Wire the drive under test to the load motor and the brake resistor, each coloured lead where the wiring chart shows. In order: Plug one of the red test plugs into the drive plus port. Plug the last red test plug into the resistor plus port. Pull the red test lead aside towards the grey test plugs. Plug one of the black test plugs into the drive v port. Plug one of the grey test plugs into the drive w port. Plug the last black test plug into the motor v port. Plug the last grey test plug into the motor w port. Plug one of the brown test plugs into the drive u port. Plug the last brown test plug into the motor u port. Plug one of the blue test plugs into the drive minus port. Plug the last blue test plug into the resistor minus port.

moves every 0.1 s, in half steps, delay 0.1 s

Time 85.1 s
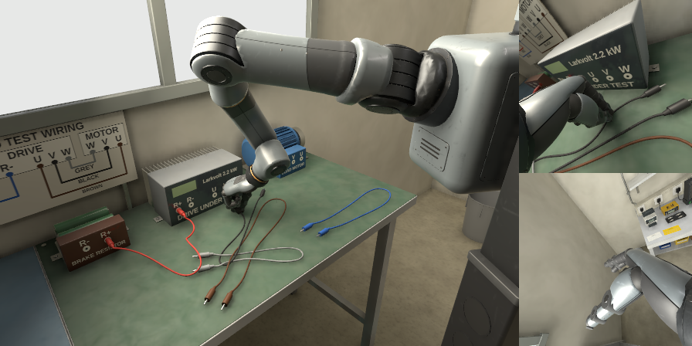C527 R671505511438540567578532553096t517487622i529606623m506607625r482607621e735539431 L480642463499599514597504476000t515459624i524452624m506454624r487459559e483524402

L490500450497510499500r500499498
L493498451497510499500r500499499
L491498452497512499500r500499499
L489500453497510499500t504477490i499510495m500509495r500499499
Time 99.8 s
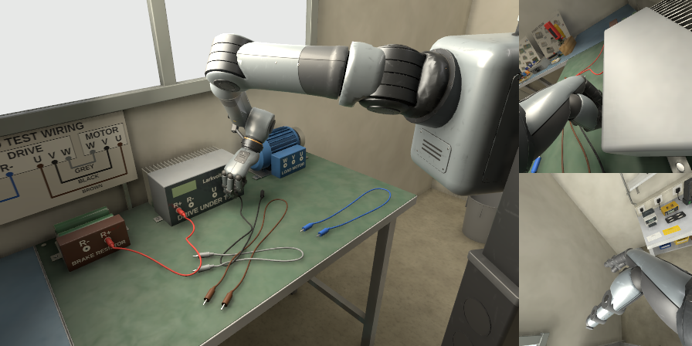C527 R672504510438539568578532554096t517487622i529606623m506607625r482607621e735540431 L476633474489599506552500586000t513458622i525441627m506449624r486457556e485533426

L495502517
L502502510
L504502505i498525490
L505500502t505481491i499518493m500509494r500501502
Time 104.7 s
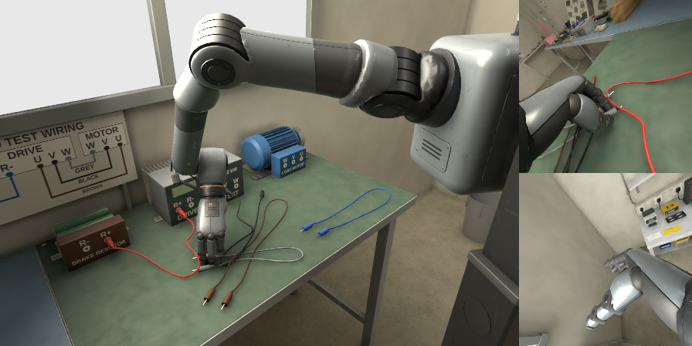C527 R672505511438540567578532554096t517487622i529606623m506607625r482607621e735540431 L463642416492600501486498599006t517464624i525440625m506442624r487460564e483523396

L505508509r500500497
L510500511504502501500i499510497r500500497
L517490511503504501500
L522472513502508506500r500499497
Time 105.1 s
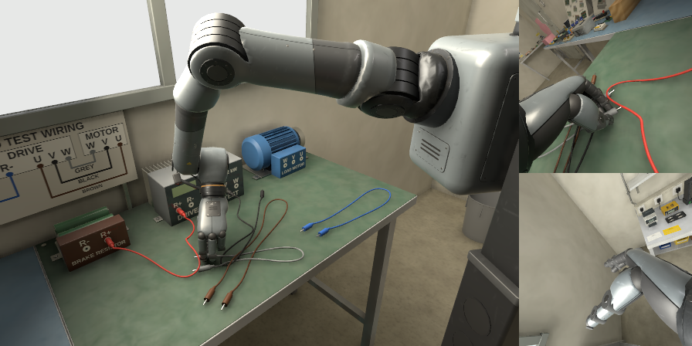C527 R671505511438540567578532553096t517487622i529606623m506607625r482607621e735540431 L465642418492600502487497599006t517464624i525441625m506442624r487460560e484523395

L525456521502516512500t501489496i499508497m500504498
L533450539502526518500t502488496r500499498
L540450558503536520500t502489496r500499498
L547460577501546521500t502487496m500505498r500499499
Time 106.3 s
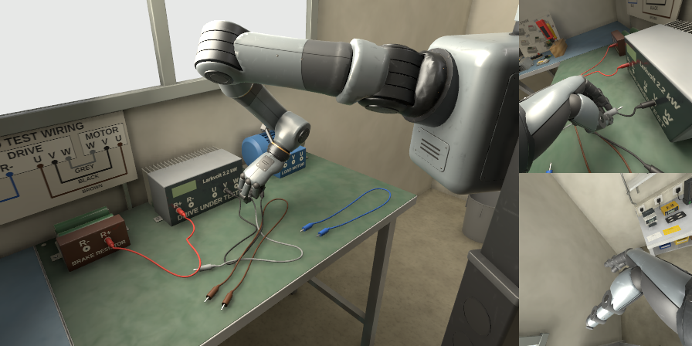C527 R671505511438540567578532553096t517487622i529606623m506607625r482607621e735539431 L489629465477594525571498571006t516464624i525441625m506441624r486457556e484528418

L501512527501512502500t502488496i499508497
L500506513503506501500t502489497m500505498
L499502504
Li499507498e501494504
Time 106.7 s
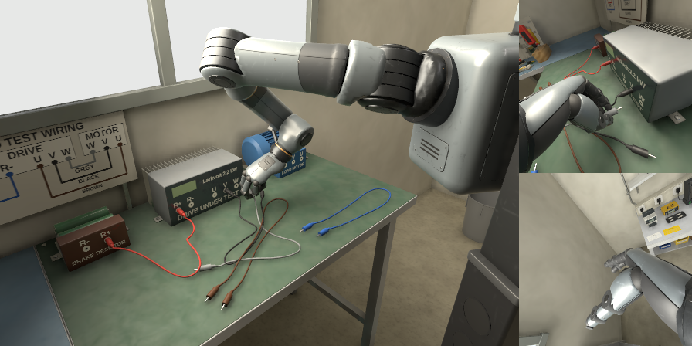C527 R671505511438540567578532554096t517487622i529606623m506607625r482607621e735539431 L490631471478594528577499564006t516464624i525441625m506442624r486457556e484530421

hold
hold
hold
hold
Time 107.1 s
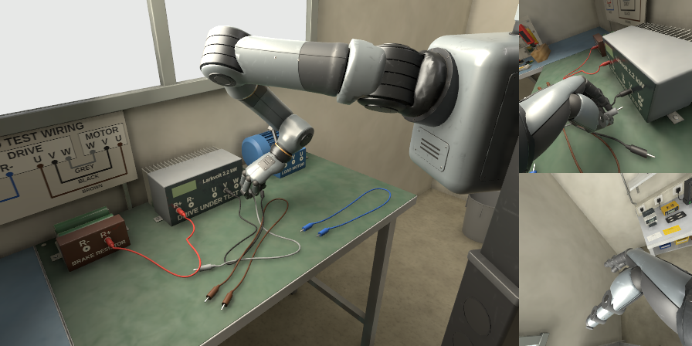C527 R671505511438540567578532554096t517487622i529606623m506607625r482607621e735539431 L490631471478594528576499564006t516464624i525441625m506442624r486457556e484529421

L497502503497500497500
L496502506494498494500
L491504512487494488500
L488504515484492485500
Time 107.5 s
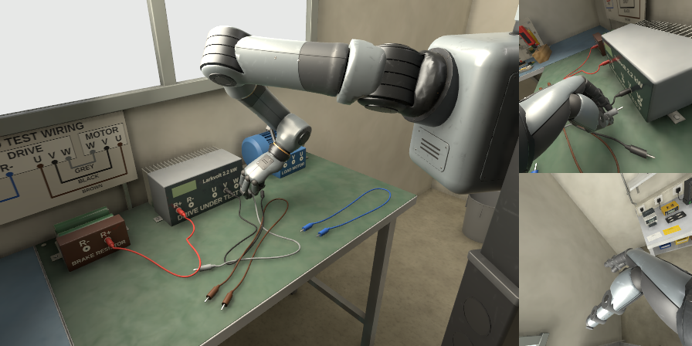C527 R671505511438540567578532554096t517487622i529606623m506607625r482607621e735539431 L489631472482596522575499566006t516464624i525441625m506442624r486457556e484529422

L486504520483490483500
L484502521486492484500t503486495i499508497
L483502519489494487500t502488496i499507498m500504498
L485500516490498491500
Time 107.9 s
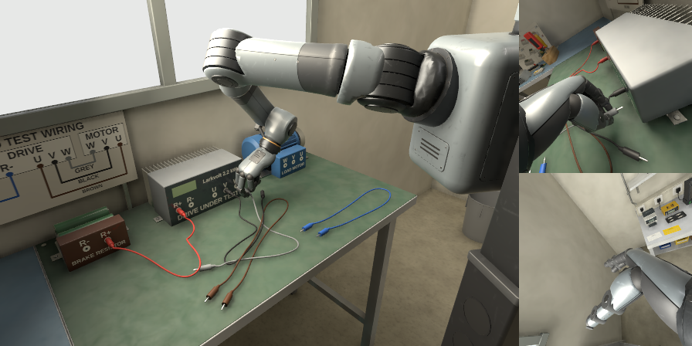C527 R671505511438540567578532554096t517487622i529606623m506607625r482607621e735539431 L486632476492599511571498571006t516464624i525441625m506442624r486457556e485530425

L487500516
L487498516497500499500
L488500515
L490500512
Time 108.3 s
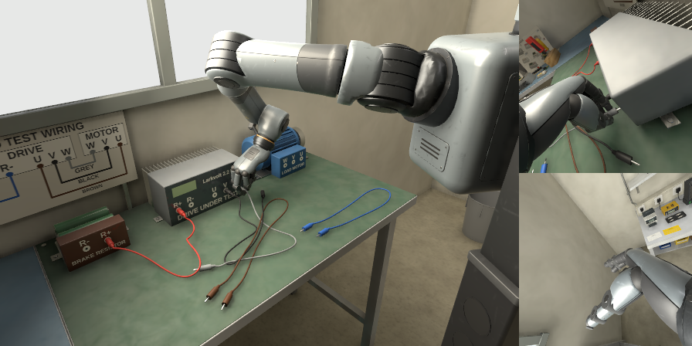C527 R671505511438540567578532554096t517487622i529606623m506607625r482607621e735539431 L483632479494600507571499571006t516464624i525441625m506441624r486457556e486531427

L493500509
L494498506
Lt503487496i499508497m500506498
Lt504486495i499509497m500507497
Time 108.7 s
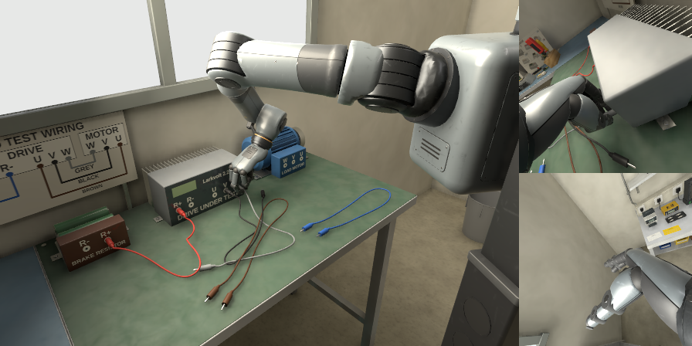C527 R671505511438540567578532554096t517487622i529606623m506607625r482607621e735539431 L483632480494600507570499571006t516464624i525441625m506441624r486457556e486532427

Lt504484495
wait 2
Lt505479491i499512495m500510495
L494500506t505477491i499513495
L493500509t505477490
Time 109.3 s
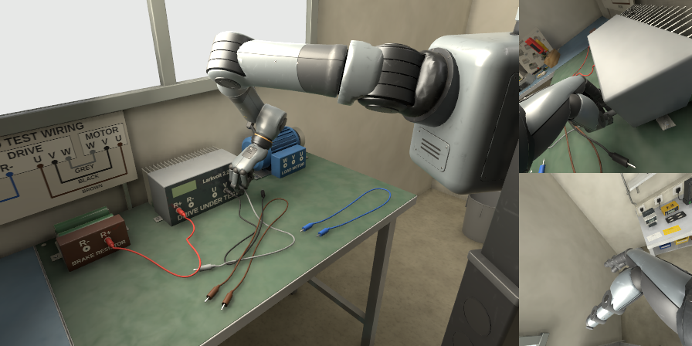C527 R671505511438540567578532554096t517487622i529606623m506607625r482607621e735539431 L483632480494600507570499571005t516463623i525441625m506441624r486457556e486532428

L491500510m500510495
L492500507
L493500509
hold
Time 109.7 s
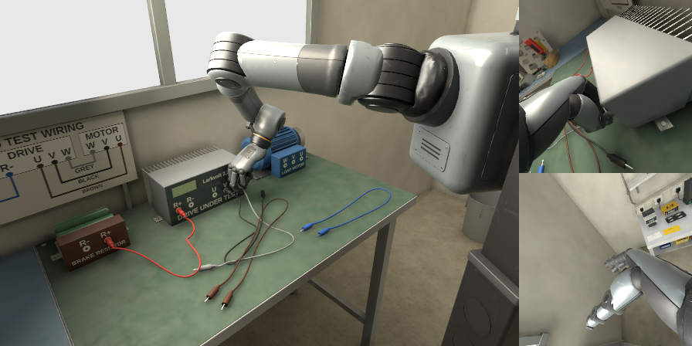C527 R671505511438540567578532554096t517487622i529606623m506607625r482607621e735539431 L482632481494600507571499571005t515463623i525442625m506441624r486457556e486532428

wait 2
L494500506t507471486i499517493m500514493
L495500504t506476490i499513495m500511495
L499500503t502492498i500504499m500504499
L500500500t500501500i500499500m500499500
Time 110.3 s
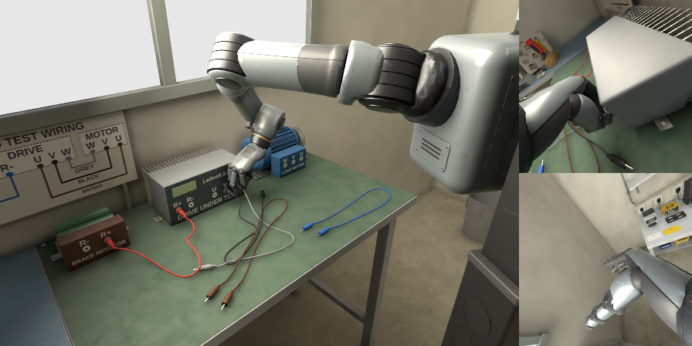C527 R671505511438540567578532554096t517487622i529606623m506607625r482607621e735539431 L482632481494600507571499571005t515463623i525441625m506441624r486457556e486532428

Lt500501500i500499500m500499500
Lt500502500i500498500m500498500
L500500500t500502500i500498500m500498500
L502500499500498500500t500506500i501494500m500494500r500501502
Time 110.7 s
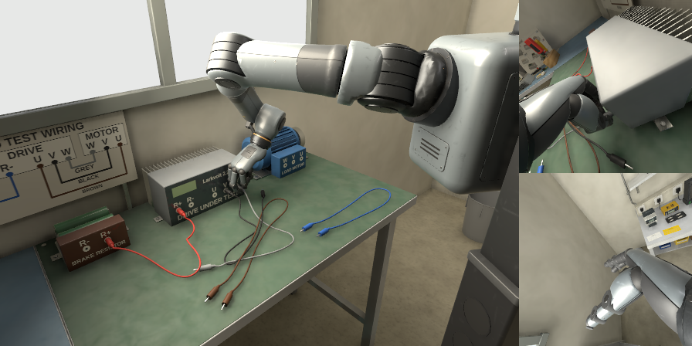C527 R671505511438540567578532553096t517487622i529606623m506607625r482607621e735539431 L482632481494600508571499571010t515466623i525439625m506439625r486457556e486532428

L503502497500494500500t501506500m500493500r500501505
L508504493501488502500i500497499m500496500r500503506
L512504487503478503500t501502500m500501500r500502506
L516502486503474503500t501496500i500505500m500503500r500501506
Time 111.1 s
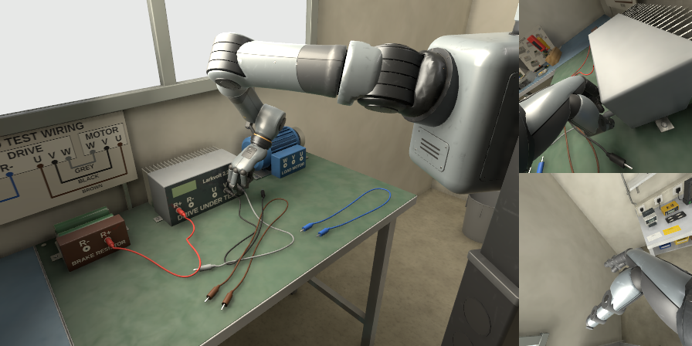C527 R671505511438540567578532553096t517487622i529606623m506607625r482607621e735539431 L483633480492599508564499577021t516471623i525435624m506433625r487460562e486533428

L514502486501476504500t501494500m500505500
L511502490501482504500i500505500m500505500
Lt500496500i499507500m500505500
Lt500496500m500505500
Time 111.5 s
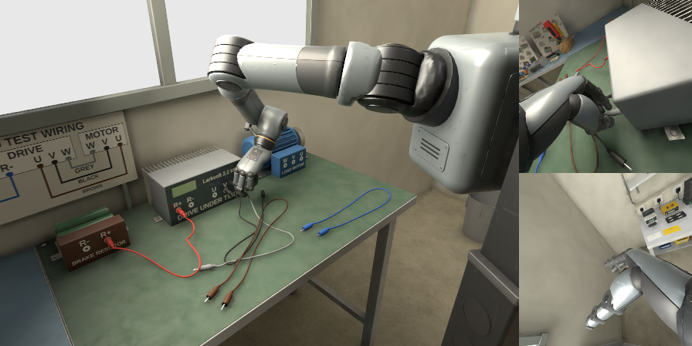C527 R671505511438540567578532554096t517487622i529606623m506607625r482607621e735539431 L485633477489599508553499585010t517466624i525440625m506439625r487460567e486533429

Lt500496500i499506500m500505500
Lt500499500i499507499m500506499
L502502499500498500500t500501500i500505500m500506500
Li500501499m500507499
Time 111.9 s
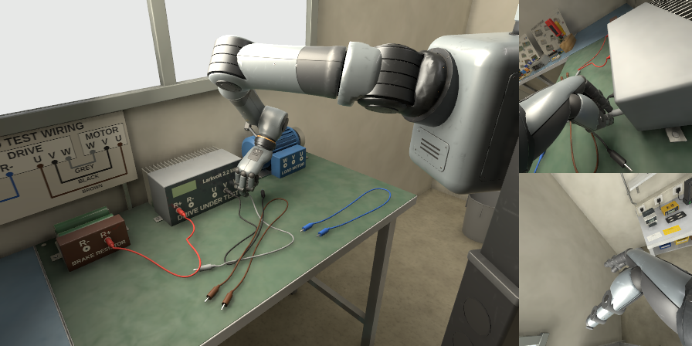C527 R671505511438540567578532554096t517487622i529606623m506607625r482607621e735539431 L485633477489599508553499585004t517465624i524446626m506443625r487460567e486534429

L501500502i500500499m500507499
Li500501499m500507499
L498500507t500497499i500501499m500505499
L496500512t502485496i499511496m500507496r500500499
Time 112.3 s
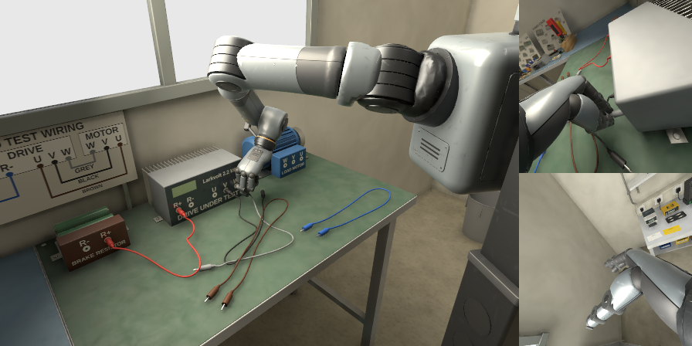C527 R671505511438540567578532554096t517487622i529606623m506607625r482607621e735539431 L485633477489599508552499585003t516467624i524448625m506447626r487460567e486534429

L493500515t503473490i499517493m500513492r500500497
L490500521t505465484i498522490m500517489
L485500524504502499500t506466484r500500497
L484500527506502498500m500514491r500500497
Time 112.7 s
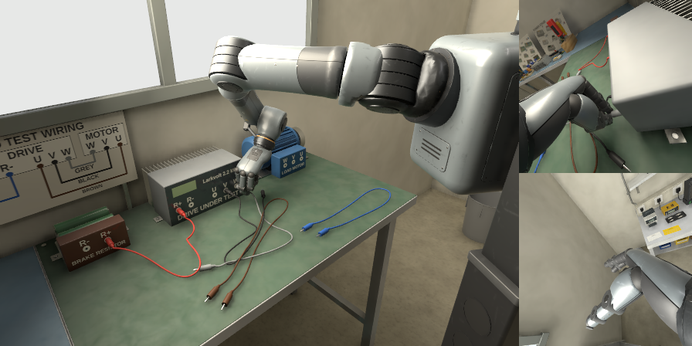C527 R672504510438540567578532554096t517487622i529606623m506607625r482607621e735539431 L485633478489599507552500585000t514462623i524447625m506451624r487460564e487534430

L484500531509500495500r500500497
R496502508 L488500530512500491500r500500497
L489500528515502488500
L489500529515502488500r500499497
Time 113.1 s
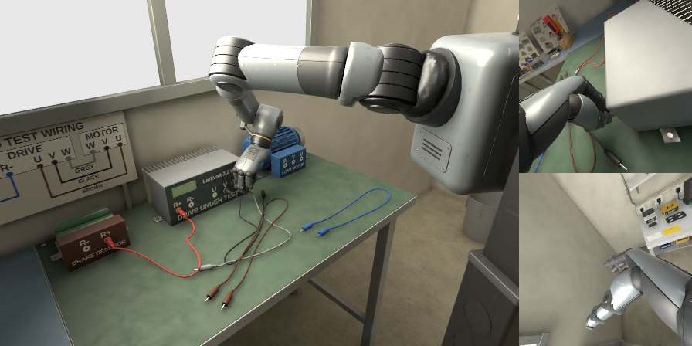C527 R672504510438539567578532554096t517487622i529606623m506607625r482607621e735540432 L484633479494599511551493586000t514460622i524445626m506451624r487460560e486533427

L490502531511502494500
L492502531504504501500
L493500532499504509500r500499499
L493500532493502515500
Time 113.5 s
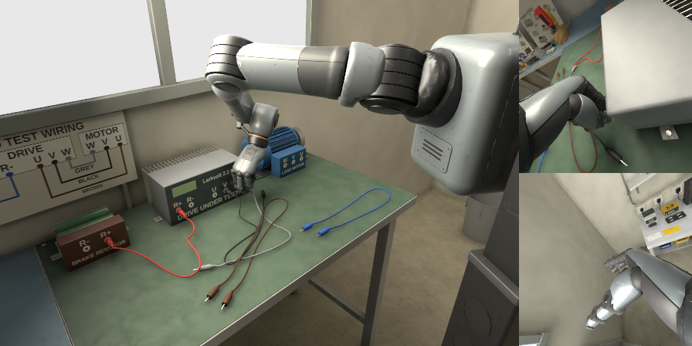C527 R672504510438539567578532554096t517487622i529606623m506607625r482607621e735540432 L484633479496599512551491585000t514459622i524444626m506451624r487459558e486534427

L493500532495502515500
L490500531497502510500r500499499
hold
hold
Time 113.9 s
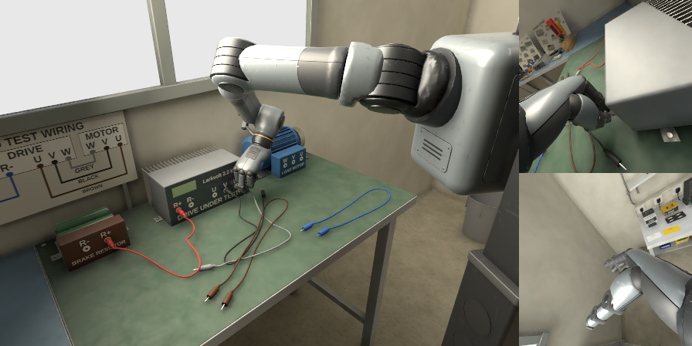C527 R672504510438539568578532554096t517487622i529606623m506607625r482607621e735540431 L484633479490599506551500586000t514459622i524444626m506451624r486457557e487535431

L488502530505504502500
hold
hold
hold
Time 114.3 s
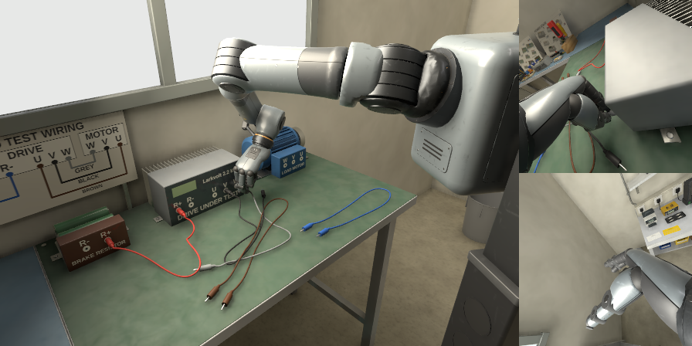C527 R672504510438539568578532554096t517487622i529606623m506607625r482607621e735540431 L484633479489599506552500586000t514459622i524444626m506451624r486457556e487535431

L490500525
L494500519
L500502511
L506502504t507472486i498525489
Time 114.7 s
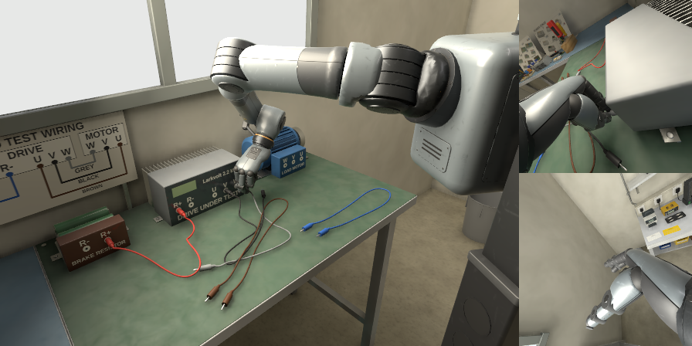C527 R672504510438540568578532554096t517487622i529606623m506607625r482607621e735540431 L484633479489599507552500585000t514459622i524444626m506451624r486457556e487535430

L507500502t505481491i499515494m500506495r500501502
R499502504 L508500499t503499498i500501498m500493499r500501505
L508500499t502512501i501491498m500483501r500503507
Lt501515502i501491498m500483502r500502507
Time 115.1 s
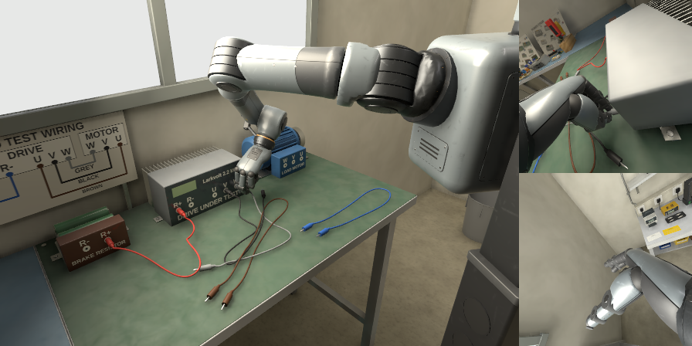C527 R671505511438540568578532553096t517487622i529606623m506607625r482607621e735540431 L485633479489599508553499585008t517464622i525439625m506440623r487460562e486534430

R500498500 L503494497t500515502i501490498m500485502r500501505
L502490495t500506501i501494500m500495501r500500503
L504482492t500501500i500499500m500501500
L507474489500502500500t500501500i500499501m500501500
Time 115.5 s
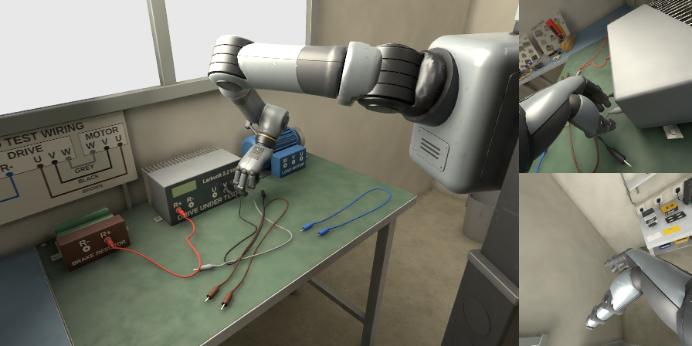C527 R671505511438540568578532553096t517487622i529606623m506607625r482607621e735539431 L486631478489599508553499585025t517474624i525432624m506432625r487460566e486533428

L514470486501512502500m500499500
L522472485501524502500i500499500e498472484
L531478493499542503500e500476487
R504500499 L539486503499558503500
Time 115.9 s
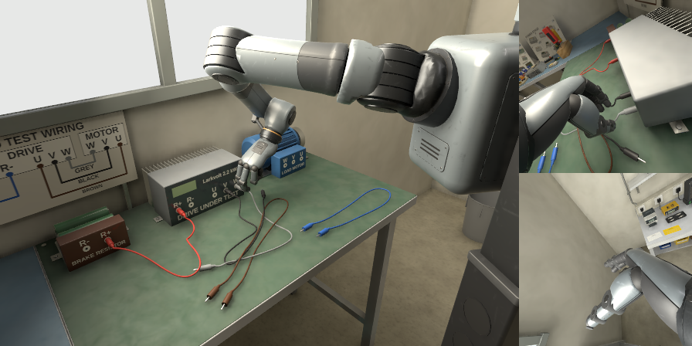C527 R671505511438540567578532554096t517487622i529606623m506607625r482607621e735539431 L490625475489599511567499574027t517475624i525431625m506431625r487460566e485528424

L540502517496568501500
L534514530495570498500
L525526533494566494500
L515532529493556492500
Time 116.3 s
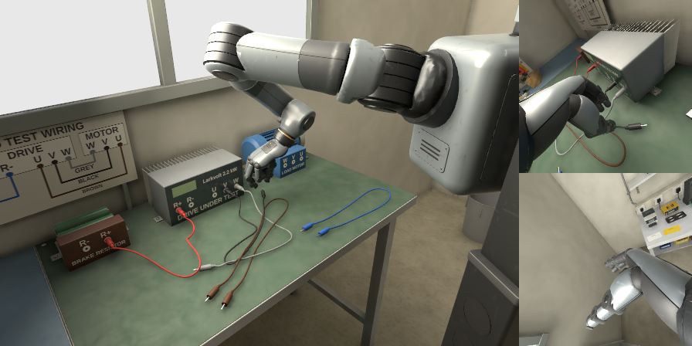C527 R671505511438540567578532554096t517487622i529606623m506607625r482607621e735540431 L498629481498599510596499527027t517475624i525431625m506431625r487460566e485528424

L507528519495538493500
L502518510496522495500
L499508504
L501502502500502500500
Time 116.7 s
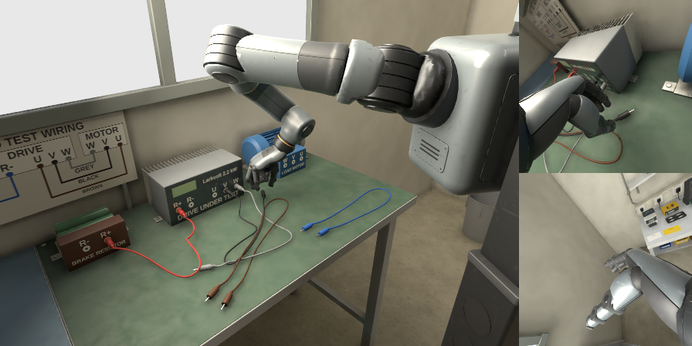C527 R671505511438540567578532554096t517487622i529606623m506607625r482607621e735540431 L499632483502600508599497513027t517475624i525431625m506431625r487460566e485529425

hold
hold
hold
L499504503t500498500m500501500
L496508508t501493499i500503500m500504499r500499499
